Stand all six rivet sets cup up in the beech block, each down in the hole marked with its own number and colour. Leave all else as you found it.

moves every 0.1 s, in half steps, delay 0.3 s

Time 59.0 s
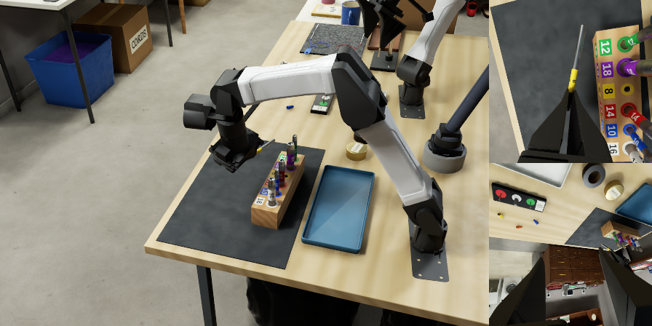C537 R579638560447582479536500407075 L502669493500594535571524434007

L557452461479548572500
L547474452465548576500
L529490451459546577500
L507498465458544579500
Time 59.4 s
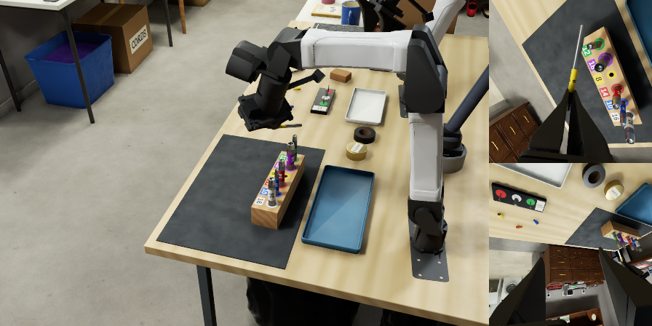C537 R579638560447582479536500407075 L514654488471589535532544416007

L487498482460540579500
L478502501467536574500
L480508513477528562500
L486516512488516540500
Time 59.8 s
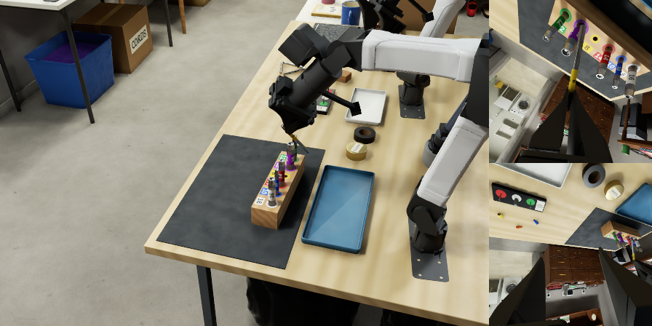C537 R579638560447582479536500407075 L516653481436572526485521403007

L493520509496508523500
L497512505
hold
hold
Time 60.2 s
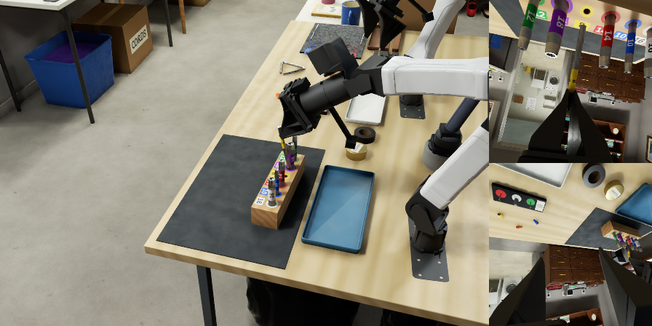C537 R579638560447582479536500407075 L514657483421555528468503405007

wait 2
L496506501500500502500
L494518503498500500500
L495524505
L492522499498498500500
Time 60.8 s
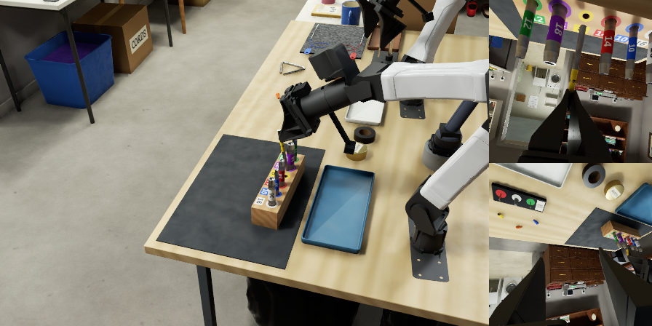C537 R579638560447582479536500407075 L514659483421554528468503405007

L499522496495500497500
L505524495493502493500
L498516498495500495500
L490506500500498502500
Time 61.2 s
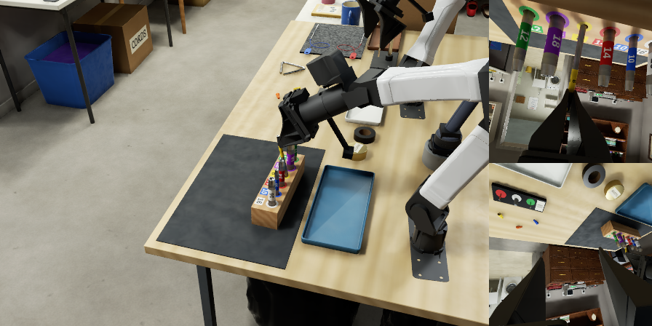C537 R579638560447582479536500407075 L513663483421555527468502405007

L503502495504498512500
L520502489507500521500
L529510481508500525500
L531522481505500521500
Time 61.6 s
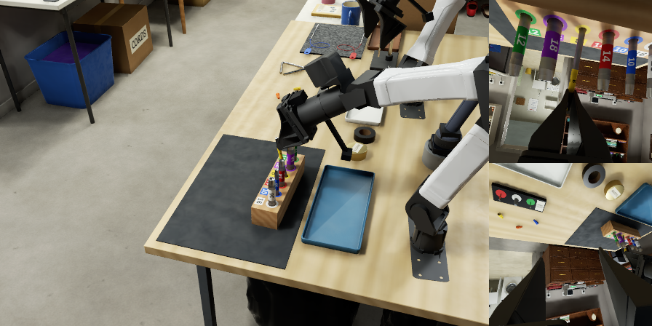C537 R579638560447582479536500407075 L513664483420554527468502405007

L522540486
L513554492496500501500
L507560495
L507554495
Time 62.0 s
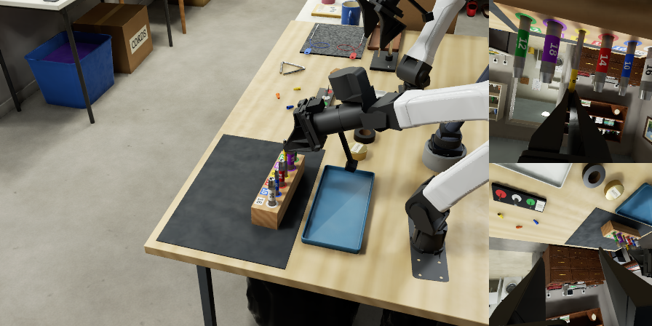C537 R579638560447582479536500407075 L517665482413538531468504405007

L507538495
hold
hold
L507520495493500495510
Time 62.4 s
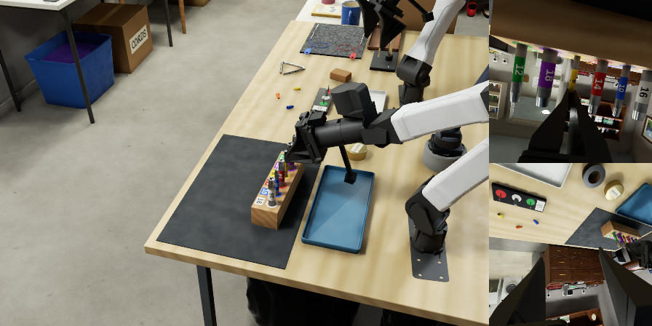C537 R579638560447582479536500407075 L517672482412537531468504405007

L507520495493500497508
hold
hold
hold
hold
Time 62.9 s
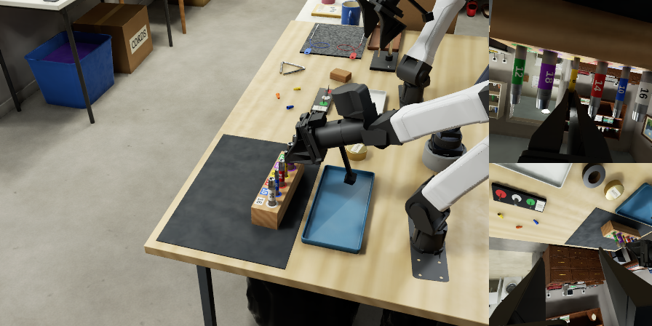C537 R579638560447582479536500407075 L517672482412537531468503405011

L513510492
L526494488
L538470482
L544444481
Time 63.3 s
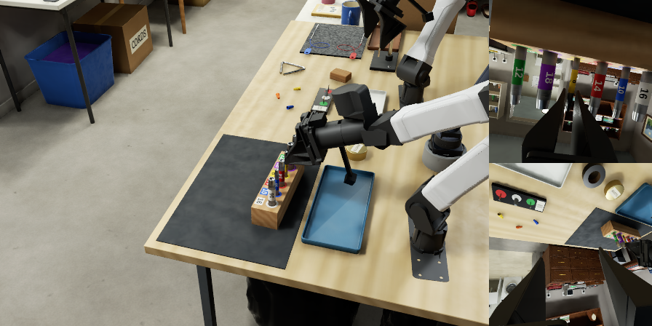C537 R579638560447582479536500407075 L518672482412537530468503405015

L546428483
L548426482
L544438483500500500540
L534454487500500498540
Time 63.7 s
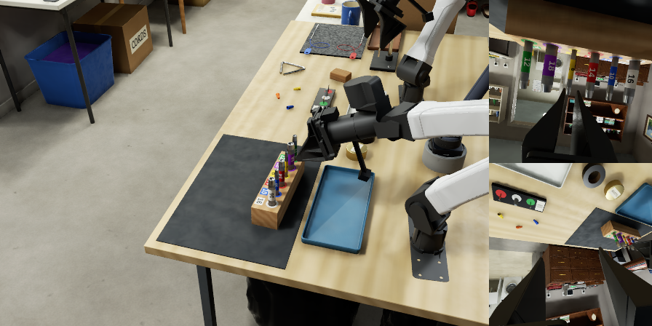C537 R579638560447582479536500407075 L526664478413539530468502405015

L523472490500498500540
L512486496500498500533
L504492497
hold
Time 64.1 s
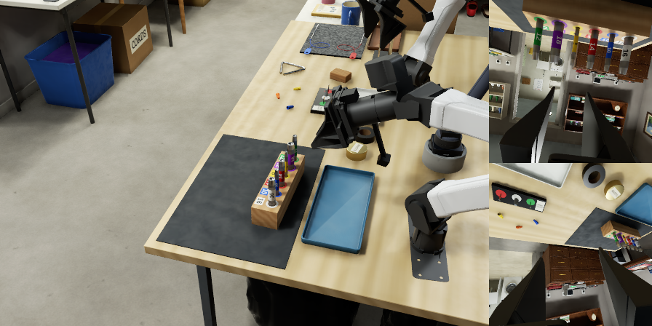C537 R579638560447582479536500407075 L533654476413540530468502405059

hold
hold
hold
hold
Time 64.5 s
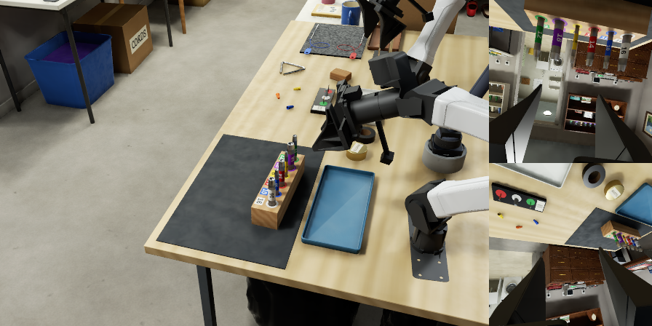C537 R579638560447582479536500407075 L533654476413540530468501405075

hold
hold
hold
hold
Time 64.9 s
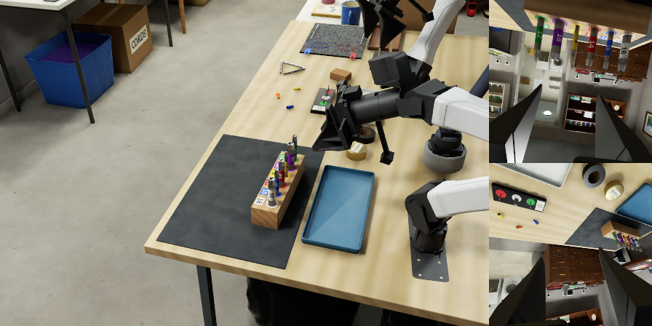C537 R579638560447582479536500407075 L533654476413540530468501405075

hold
hold
hold
hold
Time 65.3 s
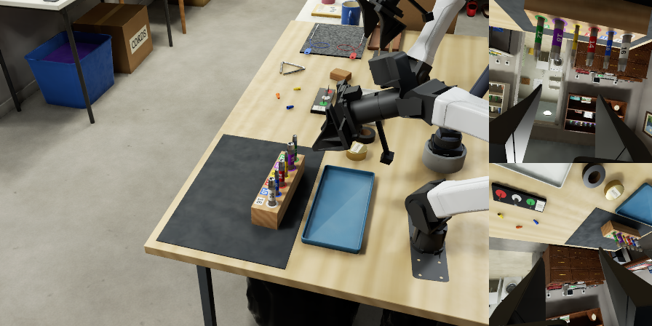C537 R579638560447582479536500407075 L533654476413540530468501405075

done
